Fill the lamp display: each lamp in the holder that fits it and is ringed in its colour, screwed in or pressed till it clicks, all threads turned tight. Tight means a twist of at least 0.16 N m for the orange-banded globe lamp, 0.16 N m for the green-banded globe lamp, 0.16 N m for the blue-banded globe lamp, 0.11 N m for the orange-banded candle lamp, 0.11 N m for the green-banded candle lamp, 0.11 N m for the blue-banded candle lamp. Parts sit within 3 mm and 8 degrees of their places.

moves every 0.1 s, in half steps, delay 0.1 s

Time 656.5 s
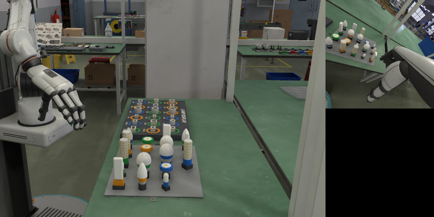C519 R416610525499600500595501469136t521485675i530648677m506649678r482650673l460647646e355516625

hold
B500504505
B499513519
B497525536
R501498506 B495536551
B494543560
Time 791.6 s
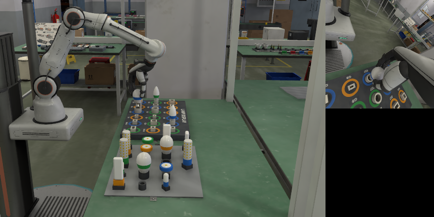C519 R467637700500600499435501576047t522531676i534600678m508600678r485561580l469559572e397535664

R500508498
R498508498
R498510498
R498510498
R498510498
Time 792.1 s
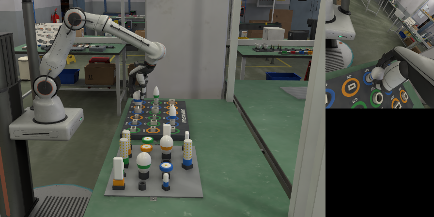C519 R467640700500600499435501576047t522531676i534600678m508600678r485561580l469559572e398536664

R498510498
R498510498
R498508498
R498504498
hold
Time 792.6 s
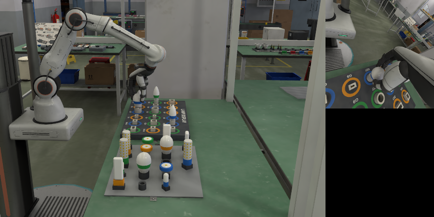C519 R467643700500600499435500576047t521531676i534600678m508600678r485561580l469559572e399536664

hold
R498500498500508500500
R498500498500518500500t501513498m500493498
R497500496500530500500
R497500496500544500500
R497500496500570498500
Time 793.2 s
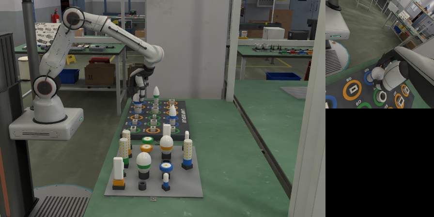C519 R467643700499600499449500586047t521531676i534600678m508600678r485561580l469559572e397535663

R497500496500592498500
R497500496500604498500
R497500496500604498500
R496500497499594496500
R496500497499582496500t503512498
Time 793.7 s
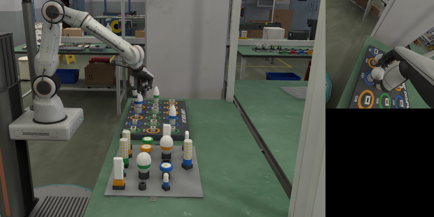C519 R467643700498600499532502595047t521531676i534600678m508600678r485561580l469559572e376528660

R496500497499570496500
R496500497499560496500
R496500497497552496500
R496500497498544498500
R496500499500538498500
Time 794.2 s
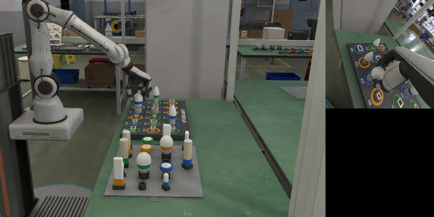C519 R467643700499600499580501560047t522532676i534600678m508600678r485561580l469559572e358526658

R496502499500534500500
R496500499498530500500
R496500499498528500500
R496502499498526500500
R498500498498524500500
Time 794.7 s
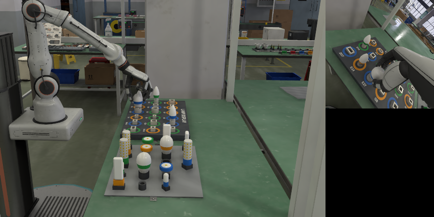C519 R467643700499600500594501534047t522532676i534601678m508600678r485561580l469559572e353527657

R496500499498526500500
R496502499500530500500
R496502499500534500500
R496500499498538500500
R498502498498546500500
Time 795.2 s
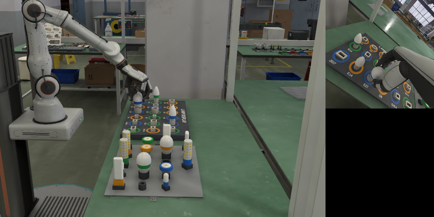C519 R467643700499600500600500507047t522532676i534601678m508600678r485561580l469559572e352527656

R498502498498556500500
R498500498498566500500t500511498
R498500498498578500500
R498500498498590502500
R500500498498600502500
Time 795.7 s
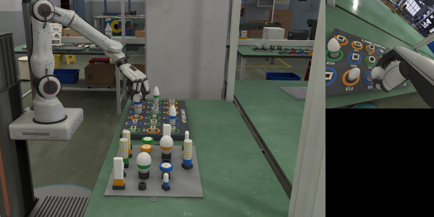C519 R467643700500600500581500441047t523532676i535600678m509600678r485561580l469559572e364527663

R500500498498602502500
R498500498498604502500
R498500498498604502500
R500500498498604502500
R500500498501602504500
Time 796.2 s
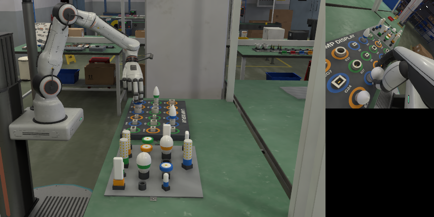C519 R467643700501600500506499400047t522531677i535600678m508599678r485561580l469559572e382532676

R500500498500592502500
R498500498500574502500
R498500498502548502500
R498500498502520502500
hold
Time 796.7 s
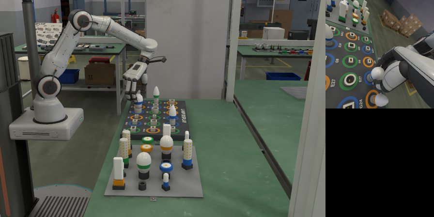C519 R467643700500600500443500418047t522531676i535599678m508599678r485561580l469559572e399539682

hold
R497500496500496500500t500508499i499496499m500496499
R497500496500494500500t500502500i500499500m500499500
R497500496500492500500t500499500i500501500m500501500l500500501
R500500498500492500500t500499500i500502500m500502500l500500501
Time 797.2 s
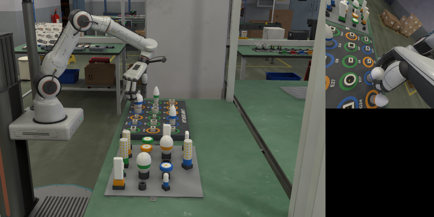C519 R467644700500600499445500416049t522529677i535600678m508599678r485561580l469559573e398539682

R500500498500486500500t500499500i500502500m500503500l501500500
R500498498500480500500t500498500i500503500m500503500l501500499
R498496498500468500500t499496500i500505500m500506500r500499502l501499502
R498498498500452500500r500498506l501496504
R497498496500428500500t499500500i499502500r500499504l501497507
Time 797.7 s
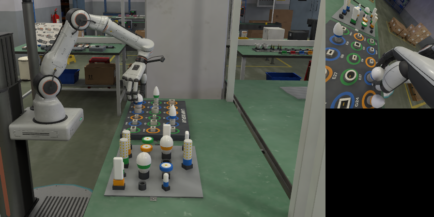C519 R467644700500600499463499407058t522526677i534605678m508605678r485560581l469558574e396538682

R497498496500408500500r500498508l501499504
R497496496502400498500r500499507l501500503
R498496498502398498500r500499507l501500502
R498496498500398498500r500500503l501500502
R498496498500398498500r500500502l500500502
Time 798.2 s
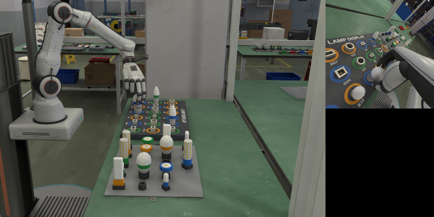C519 R467644700499600500547500412059t521526677i534606678m508607678r486557592l469556581e378530673

R498496498502400498500l500500503
R498496498502404498500
R497496496502414498500l501500502
R497498496502430498500
R500498498502442498500
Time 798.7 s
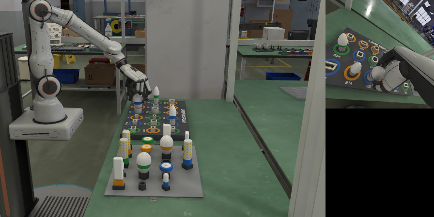C519 R467644700499600498599501486059t521527677i534606678m508607678r486558594l470556584e356527657

R502496498502452500500
R502496498502460500500
R501496496502468498500
R499498496502472498500
R500498498502474500500
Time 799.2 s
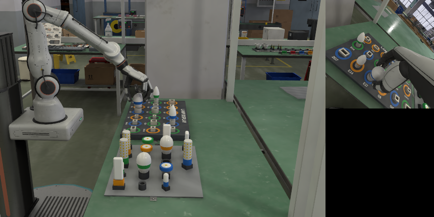C519 R467644700499600498598501521059t521527677i534606678m508607678r486558594l470556584e353527656

R502498498502474500500
R502498498502474500500
R500498498502474500500
R500498498502474500500
R500500500500470500500
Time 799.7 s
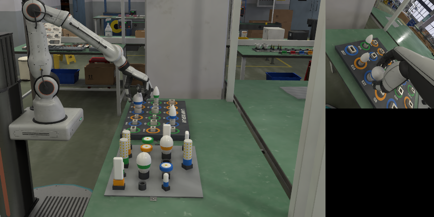C519 R467644700500600499590501544059t521527677i534606678m508607678r486558594l470556584e353527657

R500500500500466502500
R500500498502462502500
R500498498502454500500
R500498500502448500500
R500498500500440500500
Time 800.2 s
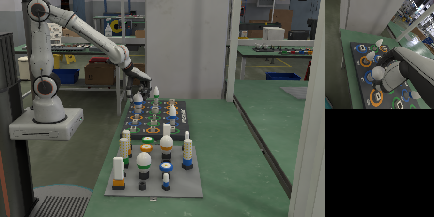C519 R467644700500600499568501573059t521527677i534606678m508607678r486558594l470556584e359526659

R500500498500430502500
R500500498500418502500
R500500498500406502500
R500502498500402502500
R498502498501400504500
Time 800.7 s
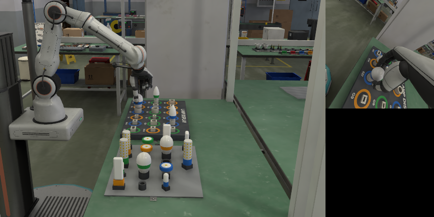C519 R467643700502600499500501600059t521527677i534606678m508607678r486558594l470556584e378529660

R498502498499410504500
R499502496497426504500
R497500496497454504500
R498500498499480504500
R497500496498496502500
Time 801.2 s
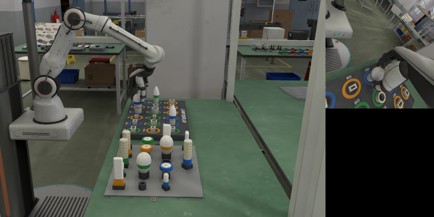C519 R467644700501600500439500580059t521527677i534606678m508607678r486558594l470556584e397536664

hold
hold
hold
R498498500500504500500t500504500i500496500m501495500
R498498500500508500500t500505500i500495500
R498498498500510500500t500505500i500495500m500494500
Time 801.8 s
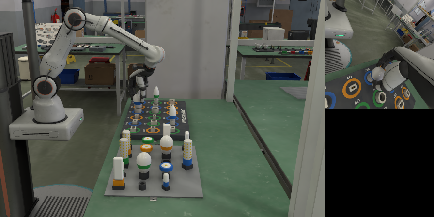C519 R467644700500600499441500580054t521529677i534604678m509604678r486558594l470556584e398536664

R497498496500510500500t500500499i500495500m500494500
R498498498500510500500t501500500i500499500m500499500
R498498498500514498500t501506499i500498499m500498498r500500499l500500499
R499498496500522498500t501512498i499496499m500496498r500500496l501500496
R498498498500534500500t501515498i499494499m499493498l501501496
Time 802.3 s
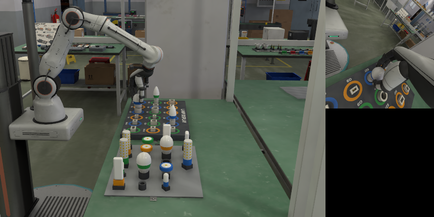C519 R467644700500600499450501587049t521531676i534601678m509601678r486557593l469556584e396535663

R498498498502562500500r500500496l501501496
R498498498502588498500i499493499r500500496l501501497
R498498498500600498500m500493498r500501496l501501497
R498498498499600496500r500501496l500501497
R497498496499592496500r500501496l500501497
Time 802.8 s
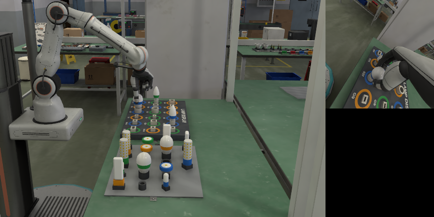C519 R467644700498600499527502596047t521532677i533600678m509601678r486558585l470558577e375528660

R497498496499582496500
R498498498499568496500r500501496l500501497
R498498498499558496500
R497500496499548496500
R497500496498540498500r499502498
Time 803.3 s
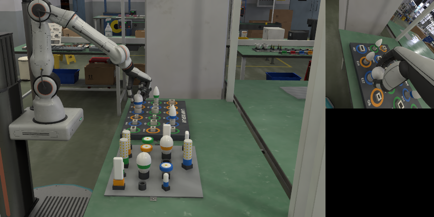C519 R467644700498600500576501565047t522532677i533601678m509601678r486559581l469559573e360526659

R498498498498536498500
R498500498498532498500
R498500498498528498500
R499500496498526498500
R499500496500526500500
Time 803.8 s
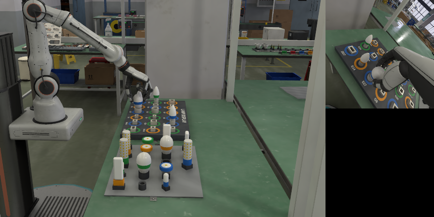C519 R467644700499600499592501538047t522533677i534601678m509601678r485560580l469559573e354527657

R498498498500524500500t499512497
R498500498498526500500
R497500496498528500500
R497498496498532500500
R497500496498538500500
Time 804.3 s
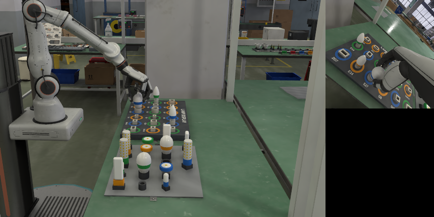C519 R467644700499600500599501514047t522533676i534601678m509601678r485560580l469559573e353527656

R497500496498546500500
R497498496500556500500
R499498496500568500500
R499500496498580502500
R499500496498592502500t498512498
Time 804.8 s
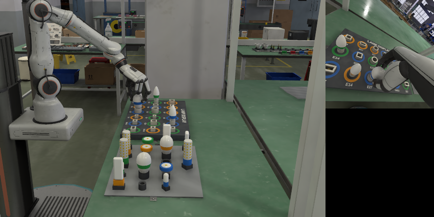C519 R467644700500600500593500463047t522532676i534601678m509601678r485560580l469559573e358526658

R497498496498598502500
R498498498498602502500
R498500498498604502500
R498500498499602504500
R498500498501602504500
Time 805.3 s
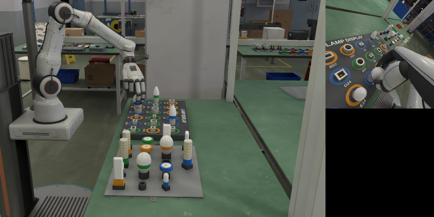C519 R468644700501600500525499403047t521531677i534599678m509600678r485560580l469559573e378530674

R498500498501602504500t499515497m500495499
R496500499500592502500
R496500499502576502500
R496500499502546502500
R496500499503518504500
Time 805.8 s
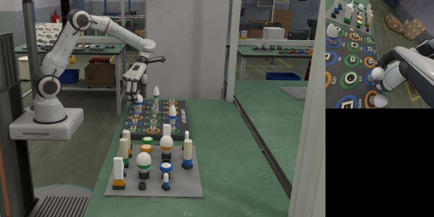C519 R468644700501600499446499416047t519531677i533599678m509600678r485560580l469559573e397539682

R496498499502504502500t502514497
hold
R498498498500500500500
hold
hold
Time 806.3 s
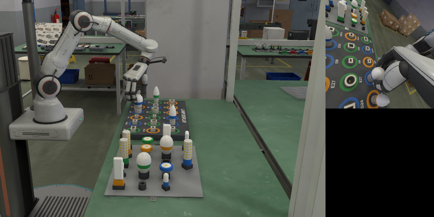C519 R467644700501600498442499418047t520531676i533599678m509600678r485560580l469559573e399540682

hold
hold
R498498498502496500500t500507499i500497499m500497499
R496498499502494502500t499500500i500499500m500499500
R496498499502494502500t500499500i500501500m500501500
R498498498502492500500t499499500i500502500m500502500
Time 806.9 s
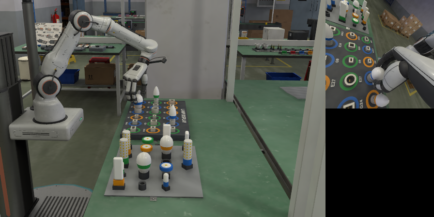C519 R467644700500600499444499417049t521530677i534600678m509600678r485560580l469559573e399540682

R498498498500488500500t500499500i500503500m500503500
R498498498500480500500t500498500i500503500m500503500
R498498498500468500500t500496500i500505500m500505500r501500504l500498503
R498498498500452498500r501498505l500497505
R498498498500428498500t501500500r501496506l500498508
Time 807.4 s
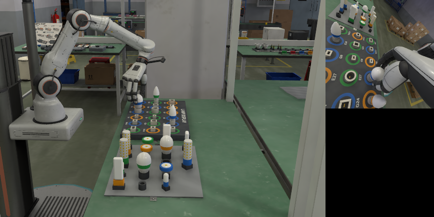C519 R467644700499600500459499409056t520527677i534604678m509604678r486560581l469559573e396538682

R498498498500408500500r500498507l500499505
R497496496500400500500r499499506l501500502
R497496496502396498500r499501505l501500502
R498496498502396498500r500500503l501500502
R498496498500398498500r500500503l501500502
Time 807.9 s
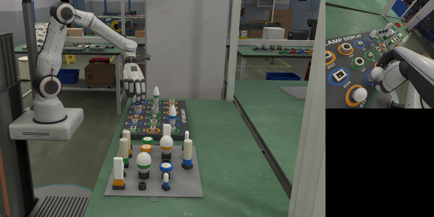C519 R467644700499600500540500409059t521526677i534607678m509607678r486557591l469556581e378530673

R498498498500400498500l501500502
R498498498502402498500
R498496498502416498500l500499502
R497496496502430498500
R499498496502440500500
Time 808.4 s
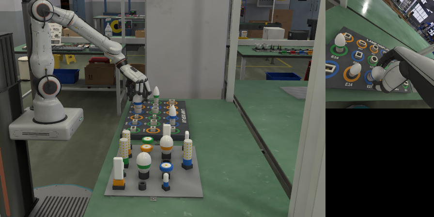C519 R467645700499600498597501474059t521526677i534607678m509607678r486557594l470556584e358526658

R502496498504454499500
R502496498504464497500
R501496496502468498500
R501498496502470500500
R502498498502474500500
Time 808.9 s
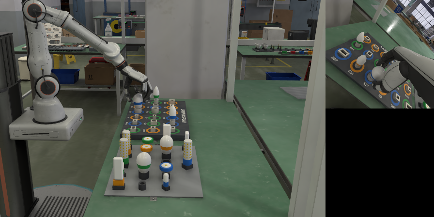C519 R467644700499600498598501519059t521526677i534607678m509607678r486557594l470555585e353527656

R500498498502476500500
R500498498502476500500
R500500498502476500500
R500500500500472500500
R500498500500470500500
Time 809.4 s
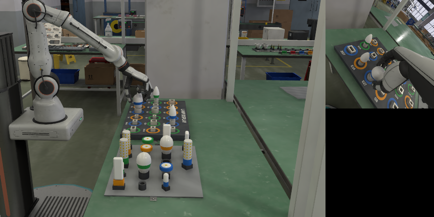C519 R467645699500600499590501544059t521526677i534607678m509607678r486557594l470555585e354527657

R500498500502466500500
R500498498502460502500
R500498498500454500500
R500498498500448500500
R500500498502436502500
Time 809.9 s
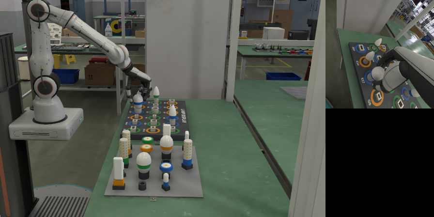C519 R467644700500600498571501570059t521526677i534607678m509607678r486557594l470555585e359526659

R500500498502426502500
R500500498500414502500
R500502498500404502500
R500502498500400502500
R500502498499396504500
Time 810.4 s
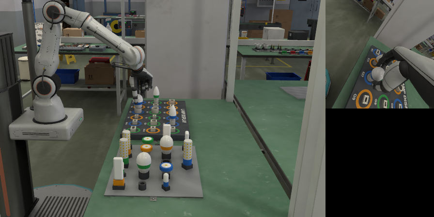C519 R467644700501600499506501600059t521526677i534607678m509607678r486557594l470555585e379529660

R498502498499408504500
R500502498499426504500
R498500498498454502500
R498500498496482503500
R497500496496496503500
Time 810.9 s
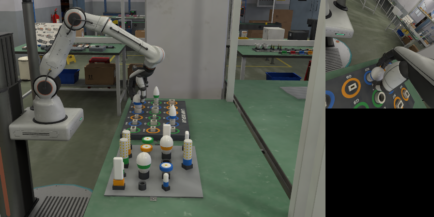C519 R467644700501600501437500577059t521527677i534607678m509607678r486557594l470555585e398536664

hold
Rt500501500i500499500m500499500
R498498498500504500500t500505500i500495500m500495500
R498498498500508500500m500495500
R498498498500508500500t500505500i500495500m500495500
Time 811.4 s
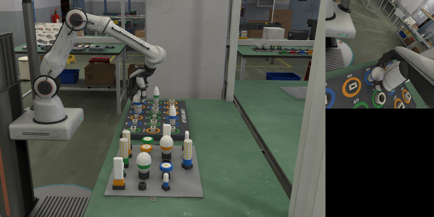C519 R467645700500600499436500577056t521528677i534605678m509605678r486557594l470555585e399537664

R498498498500508500500t500499500i500495500m500495500
R498498498500510500500i500494500m500499500
R498498498500514500500t501507499i499497499m500497499r500500499l501500499
R499498496500520498500t502517497i499495498m500494497r500500496l501501496
R499498496500528498500t502525495i499491498m500490497
